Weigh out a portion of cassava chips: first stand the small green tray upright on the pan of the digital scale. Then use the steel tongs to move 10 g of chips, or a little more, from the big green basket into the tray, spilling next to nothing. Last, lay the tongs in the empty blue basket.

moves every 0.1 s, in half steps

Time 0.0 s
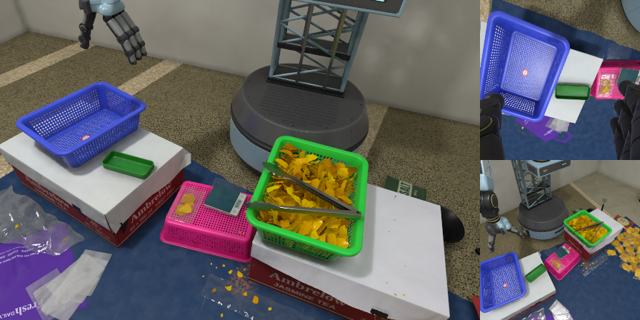C545 R408616482500600500596500470153t500408676i530590678m500590678r470590678e476462522

hold
R503504499497502501500t500503500i500497500m500497500r500497500
R504508495492506504500t500507500i500493500m500493500r500493500
R505516491485512508500t500510500i500490500m500490500r500490500
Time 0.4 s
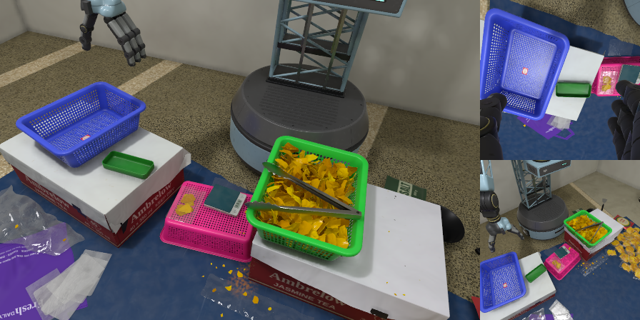C545 R408617481498600496595501467149t500413677i530585679m500585679r470585679e476462523

R506522487480516511500t500510499i500490499m500490499r500490499
R509528486477518512500t500509499i500490499m500490499r500490499
R509530484473520513500t500508500i500490500m500490500r500490500
R510530482472520514500t500507500i500489500m500489500r500489500
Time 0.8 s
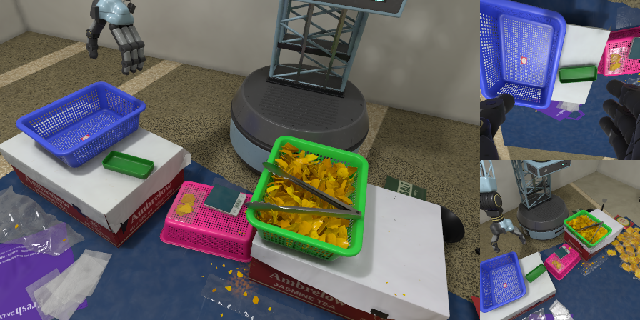C545 R410624478487597480589502454125t500423676i530572678m500572678r470572678e475463529

R510530482472522514500t500507500i500489500m500489500r500489500
R512532481471522514500t500507500i500489500m500489500r500489500
R511534485471520514500t500507499i500495500m500495500r500495500
R510534482472520516500t500508499i500495500m500495500r500495500
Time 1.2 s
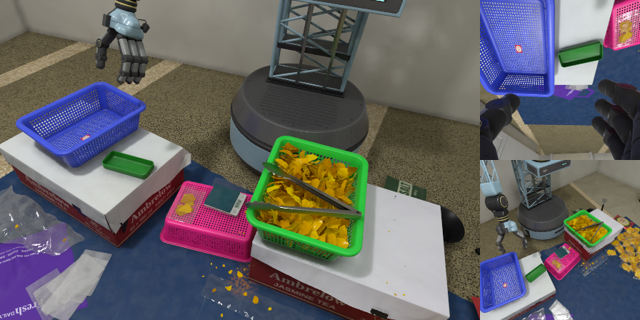C545 R411630474475591466581500442108t500430676i530561678m500561678r470561678e471468538

R510532480472522516500t500509500
R512534483471522514500t500501500i500497500m500497500r500497500
R512534483471522514500t500511501i500492500m500492500r500492500
R510536480475522513500t500501500i500499500m500499500r500499500e467574544
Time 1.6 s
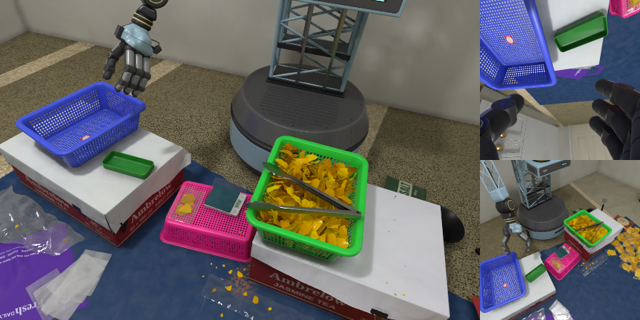C545 R413638469457577453569495428094t500439676i530555678m500555678r470555678e465479547

R512536476477522512500t500503500i500501500m500501500r500501500e468574523
R512540474483526507500e470562489
R514542469491530501500e474548450
R514546469499532496500e479534420
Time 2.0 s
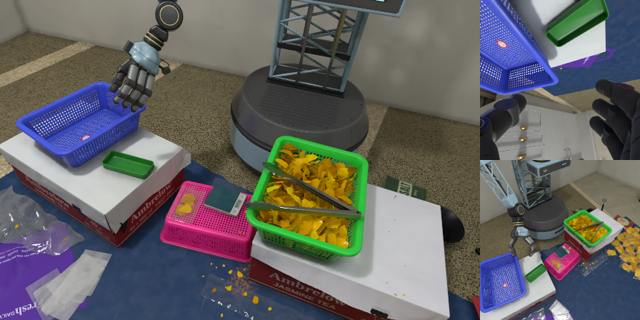C545 R416646463446571456553489416095t500439676i530558678m500558678r470558678e459492545

R514546469504534493500e484526397
R513546464507536492500e490522386
R514546462507536490500e496522386
R513548464507536490500e500522391
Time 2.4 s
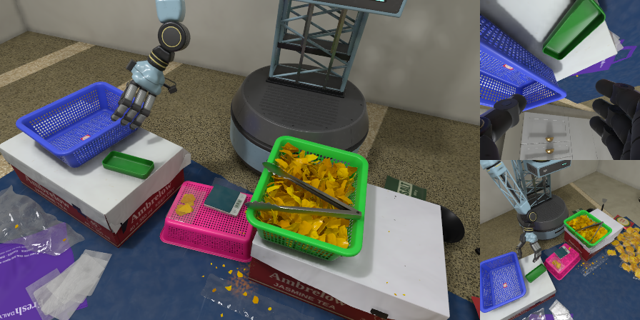C545 R418657456441577474529490405095t500439676i530558678m500558678r470558678e457497524

R513548464507536490500e504526392
R511546464507536490500e506530399
R509546463507536490500e501542429
R509546463507536490500e490564463
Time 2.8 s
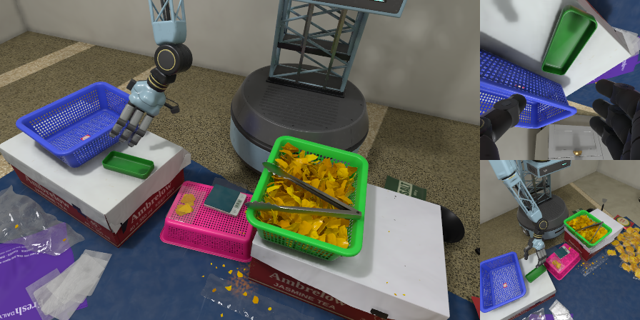C545 R420667449443582493502493400095t500439676i530558678m500558678r470558678e457505505

R511548464507536490500e485574489
R511544466505534489500e485580495
R510542468505530491500e488578498
R506534475504524493500e492566500
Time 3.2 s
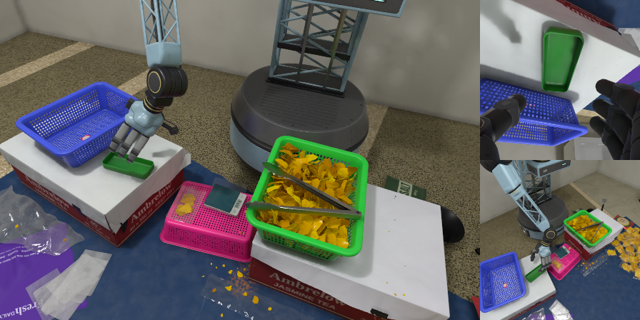C545 R423677442449586510477498403095t500439676i530558678m500558678r470558678e454522503

R505526483504518495500e495554496
R503512490501512496500e497532497
Re499510504
R501502498
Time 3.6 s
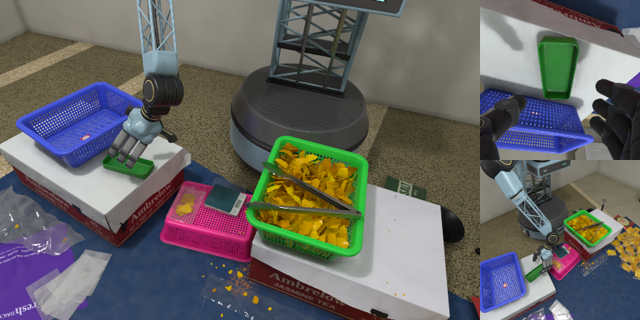C545 R423680441453587515470500405095t500439676i530558678m500558678r470558678e453529503

hold
hold
hold
R494512505499500497500
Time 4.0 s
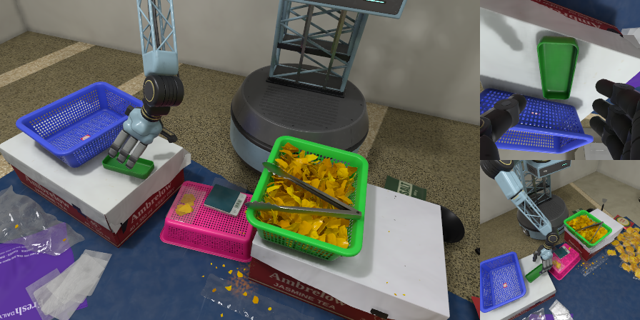C545 R423679440453587514471500404095t500439676i530558678m500558678r470558678e453529503

R486526510495500494500
R481536515492500493500
R481536515490500493500e491528535
R483534514492500491500e493526537
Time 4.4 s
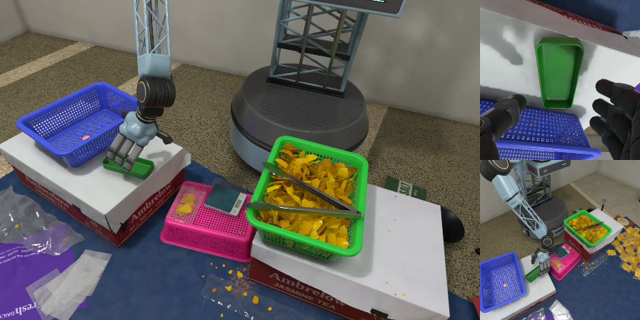C545 R419687444457590510470496405095t500439676i530558678m500558678r470558678e452534508

R486530512494498494500
R491516508495498496500
R495502503
hold
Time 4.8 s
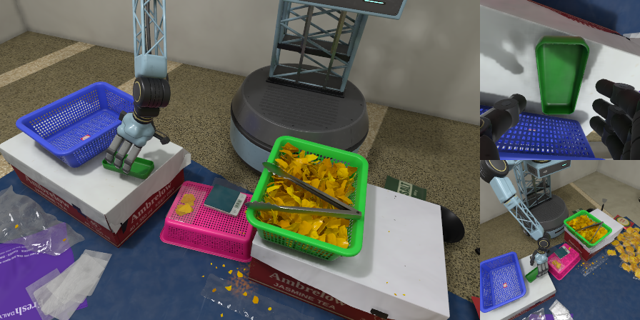C545 R418690445460591507471495405095t500439676i530558678m500558678r470558678e451537512

hold
R497508501
R493520502
R491528503
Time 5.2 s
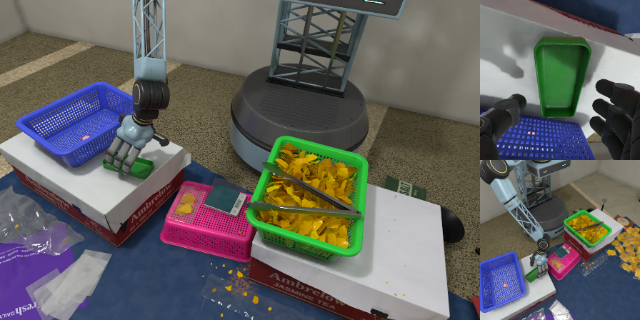C545 R417693445460591507471495405095t500439676i530558678m500558678r470558678e451539511

R491532503
R491530503
R495528503e501530498
R496522501e501522504
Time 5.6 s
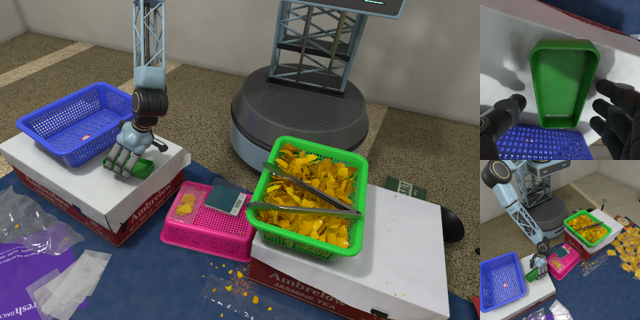C545 R415700445460591507471495405095t500439676i530558678m500558678r470558678e452544510

R497514501
R500506500
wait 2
Rt500501499i500498500m500498500r500498500
Rt500505500i500495500m500495500r500495500
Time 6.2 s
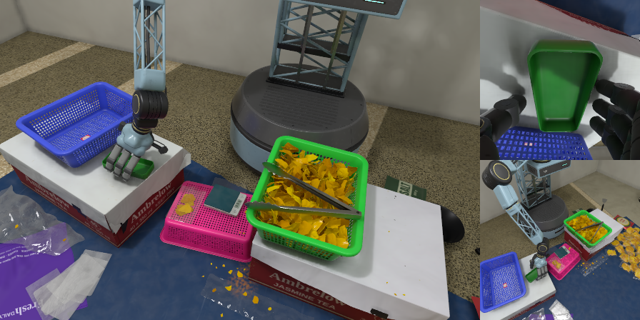C545 R415701445460591507471494405095t500440676i530558678m500558678r470558678e452546510

hold
Rt500504500i500495500m500495500r500495500
Rt500503500i500495500m500495500r500495500
Ri500495500m500495500r500495500
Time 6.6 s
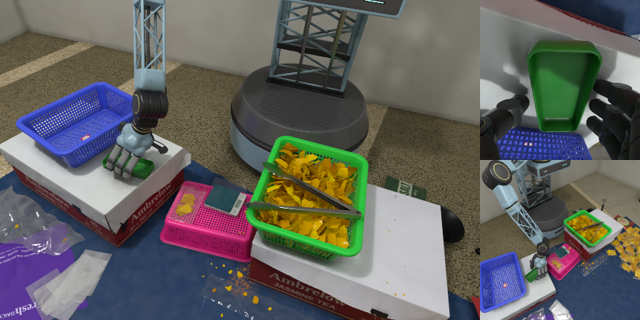C545 R415701445460591507471494405085t500444676i530554678m500552678r470552678e452546510

Rt500504500i500495500m500495500r500495500
Rt500505500i500495500m500495500r500495500
Ri500495500m500495500r500495500
Rt500505500i500495500m500495500r500495500
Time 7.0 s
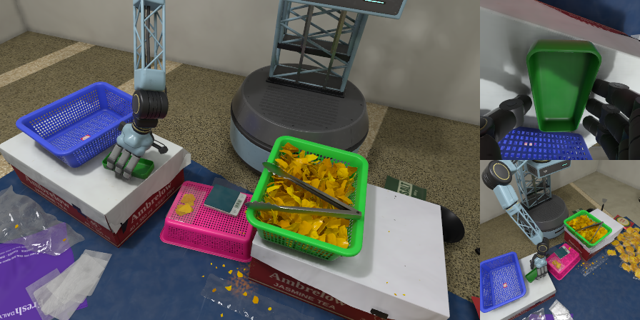C545 R415701445460591507471494405075t500448676i530550678m500546678r470546678e452546510

Rt500505500i500495500m500495500r500495500
Rt500505500i500495500m500495500r500495500
Rt500500499i500495500m500500501r500495500
Rt500499500i500495500m500501500r500495500
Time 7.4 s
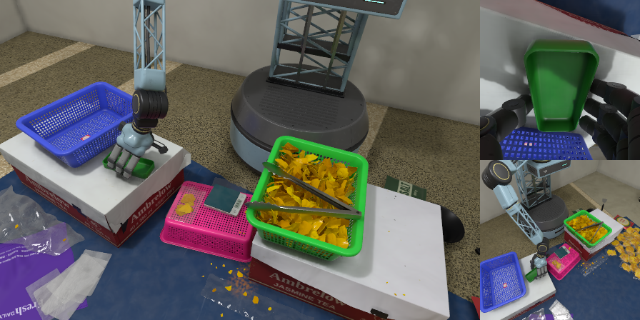C545 R415701445460591507471494405070t500451676i530547678m500544678r470541678e452546511

Ri500495500r500495500
Ri500495500r500495500
Rm500499500r500495500
Ri500495500r500495500
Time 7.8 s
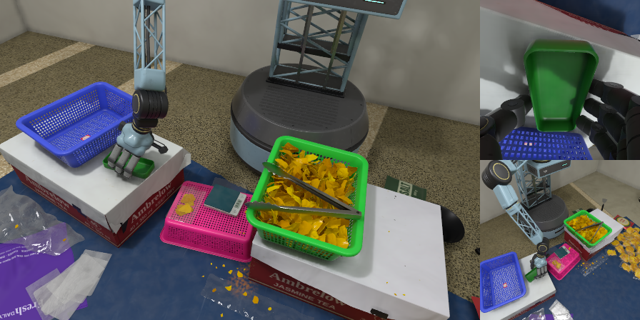C545 R415701445460591507471494405072t500449676i530543678m500544678r470535678e452546511

Ri500495500r500495500
Rr500495500
Ri500501500r500495500
Rr500495500
Rr500495500
Rr500499500
Rt500504500i500498500m500498500r500498499
Rt500507499i500496500m500496499r500496499
Rt500510499i500495500m500495499r500494499
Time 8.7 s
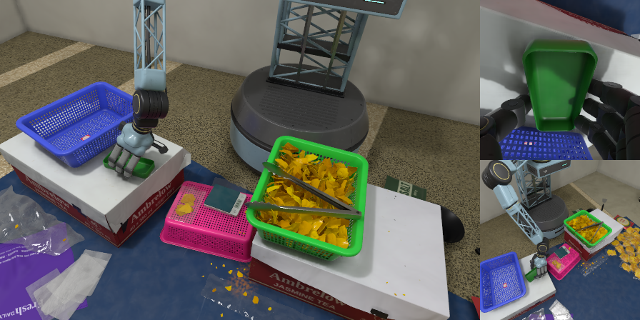C545 R415701445459591507471494405069t500450676i530542678m500542678r470533678e452546510

hold
Rt500509499i500495500m500496500r500492499
Ri500495499
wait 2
R502484501
R504464501503496499500
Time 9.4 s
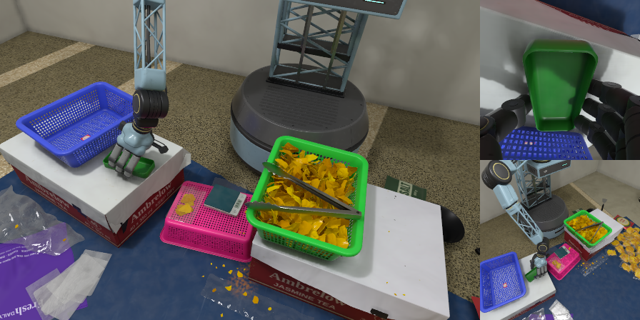C545 R415700446459591507471494405068t500450676i530541678m500542678r470533679e452545511

R511450499500488500500e496454513
R520448498500482500500
R537458495500476500500e499452516
R550472493501470498500e500462515
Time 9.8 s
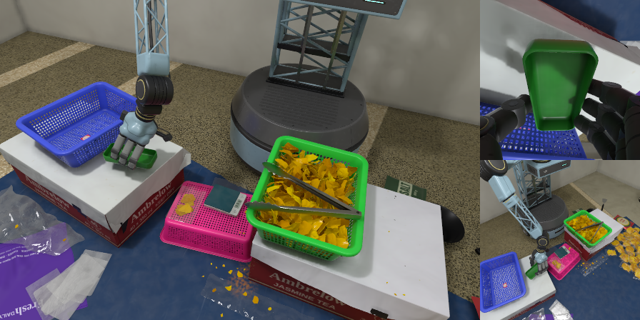C545 R420689445459591502484494402068t500450676i530541678m500542678r470533679e451534513

R560484496501466498500e500472513
R563490494500464500500e500482506
R567496494500462500500e500490508
R566496491500462500500e500488508
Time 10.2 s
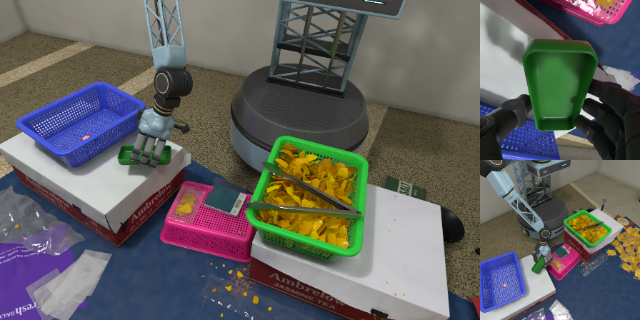C545 R434687443460591491511495401068t500450676i530541678m500542678r470533679e451530516

R569498492500462500500e500494506
R571500493500462500500e501496504
R571504493500462500500
R574510492501464498500e500504494
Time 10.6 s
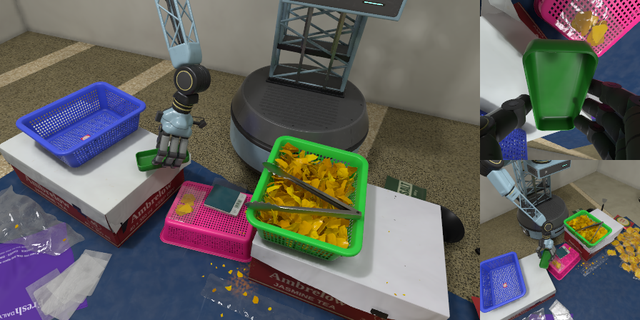C545 R449687441464591480539495408068t500450676i530541678m500542678r470533679e451529516

R578512491501464498500e498514499
R580516491500462500500e499522497
R580518491500462500500e500518487
R578516491500464500500e502516482
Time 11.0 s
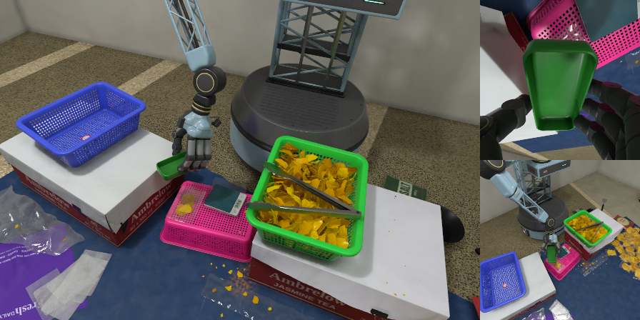C545 R467690439471591471563495422068t500450676i530541678m500542678r470533679e451532515

R573514489500466500500e506504460
R569514492501468498500e509496450
R552508493500474500500e507498463
R539508497500482500500e503506482
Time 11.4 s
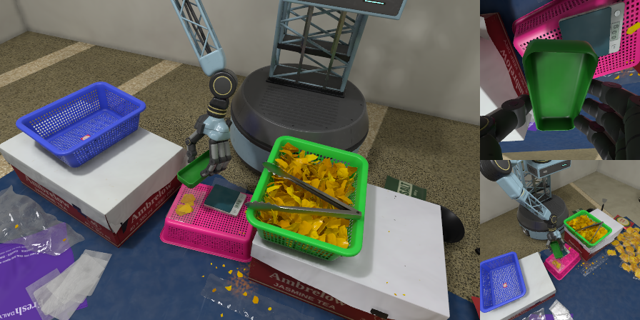C545 R481693437478591465579496439068t500450676i530541678m500542678r470533679e452533506

R520502498499490497500e502502494
hold
hold
hold
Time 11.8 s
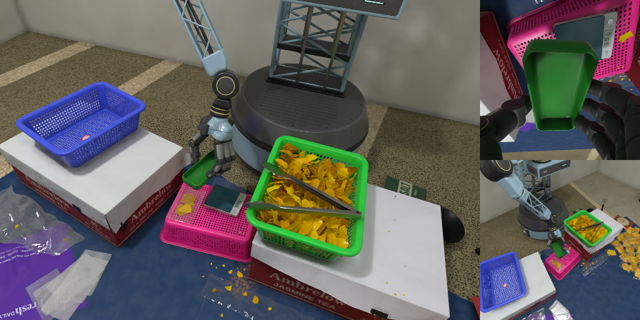C545 R484694437481591464582494443068t500450676i530541678m500542678r470533679e452533506

R513514500500496500500
R526532498500492500500e499538489
R541554496500488500500
R547566496500486500500e503576490
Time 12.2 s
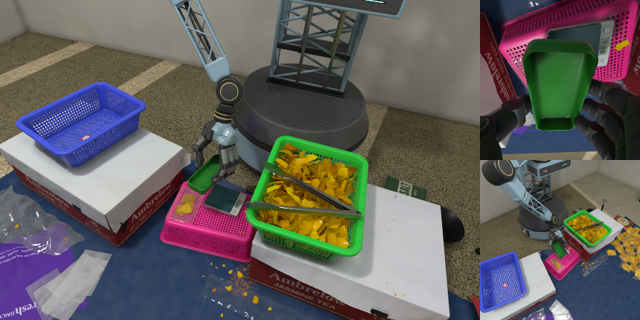C545 R489700437483591463585494447068t500450676i530541678m500542678r470533679e453540503

R547574498500486500500e502588507
R536570499500490500500e506584506
R521564498500494500500e509568499
R509554499e509554499
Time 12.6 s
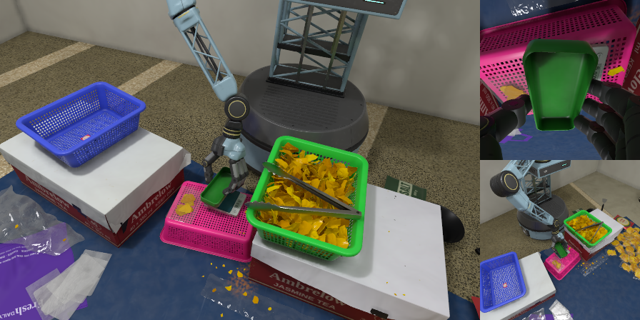C545 R496716436486591462589495454068t500450676i530541678m500542678r470533679e454558503

R502540501e506538500
R501528503e506530502
R501520503
R500512500
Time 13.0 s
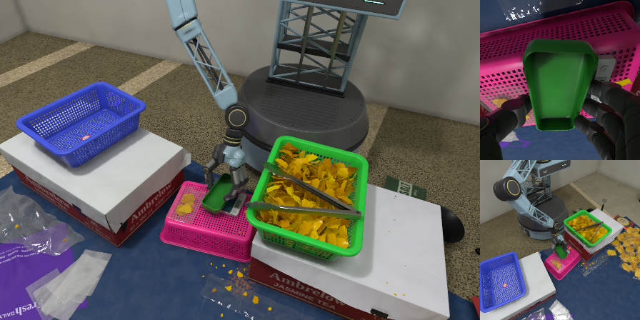C545 R497723436486591462589494454068t500450676i530541678m500542678r470533679e455564503

hold
hold
hold
Rt500505500i500498500m500498500r500496499
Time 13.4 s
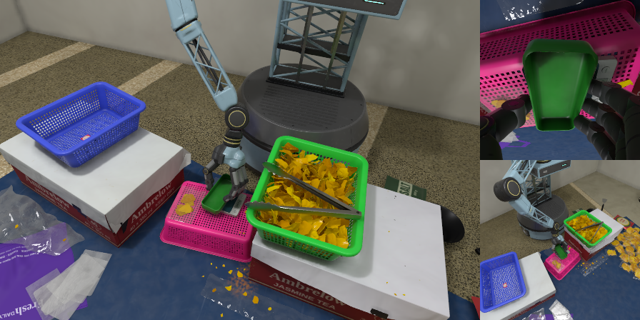C545 R497723436486591461589494454068t500450676i530541678m500542678r470533679e455565503

Rt500501500i500499500m500499500r500499500
Rt500499500i500501500m500501500r500501500
Rt500499500
Rt500499500i500501500m500502500r500502500
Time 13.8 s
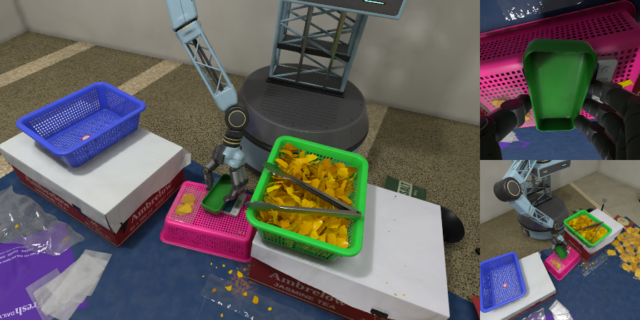C545 R497723436486591461589494454070t500449676i530542678m500542678r470533679e455565503

Rt500499500i500502500r500502500
Rt500495500i500505500m500505500r500507500
Rt500492500i500510500m500509500r500514500
Rt500489500i500512500m500512500r500519499
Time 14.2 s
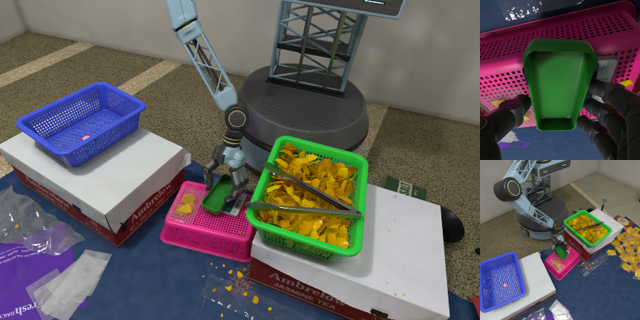C545 R497723436486591462589494454079t500445676i530547678m500547678r470540679e456565503

Rt500491500i500511500m500510500r500518500
Rt500495500
Rt500499500r500506500
Rt500501500
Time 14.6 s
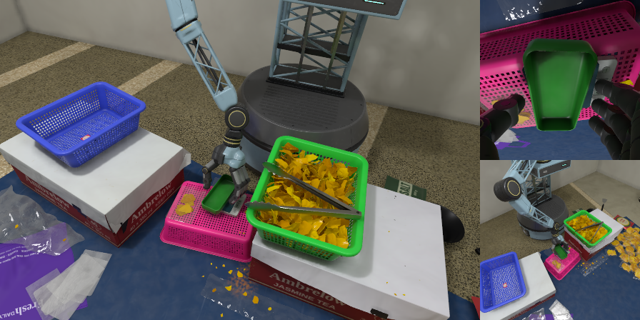C545 R497723436486591462589495454096t500438676i530557678m500557678r470557679e456565503

Rt500502500
hold
Rt500502500
hold
R500498500
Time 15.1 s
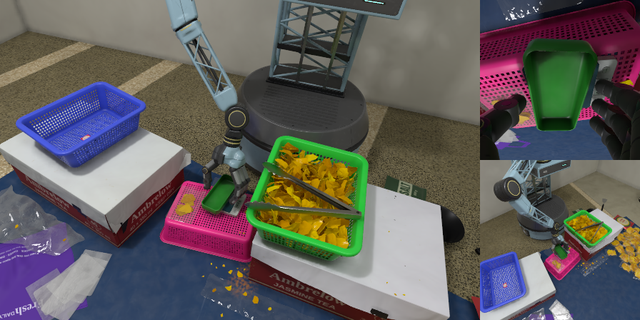C545 R497723436486591462589495454094t500440676i530557678m500557678r470558678e456565503

R500490500e500492500
R500480500e500480500
R500468500e500468500
R500460500e500460500
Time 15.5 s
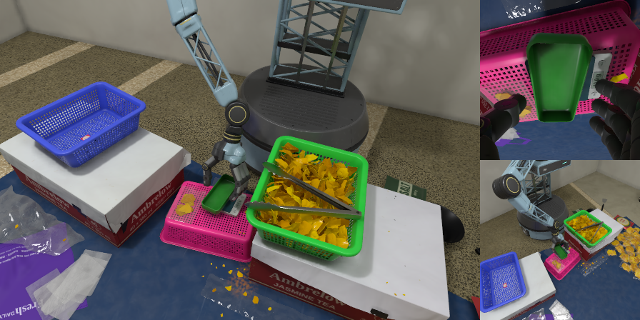C545 R497718436486591462589494454094t500440676i530557678m500557678r470558678e455561503

R500450500e499452497
R500456500e499456497
R500466500e501466498
R500468500e503466499
